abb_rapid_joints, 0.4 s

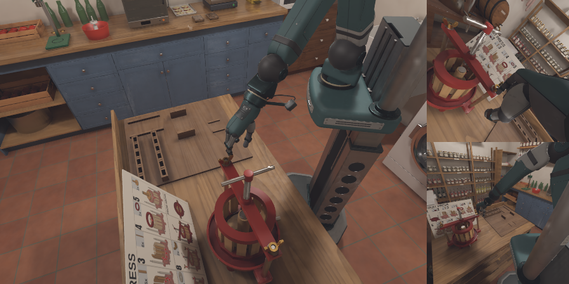R joints -50 14 123 3 0, 381 401 258, 3 4 -100, 65 76 5, 27, tips 15 18 124, 13 76 126, 6 43 74. Torso joints 753. Base. Camera 329 877 774, 18 -68 -71, -98 -21 -5
MoveAbsJ [-49.8,14.3,123.0,2.5,0.3], vmax, fine, tool0;
g_MoveTo 26.8;
Set_thumb [15.4,18.0,124.5];
Set_index [13.5,76.5,125.5];
Set_middle [6.2,43.2,74.1];
Set_torso [752.7];
Set_base [0.0,0.0,0.0];

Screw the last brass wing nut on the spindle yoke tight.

MoveAbsJ [-50.6,13.7,120.2,5.2,-8.7], vmax, fine, tool0;
g_MoveTo 0.0;
Set_thumb [17.4,49.5,116.3];
Set_index [18.6,42.8,116.3];
Set_middle [6.3,43.1,69.9];
Set_base [-0.2,0.0,0.1];
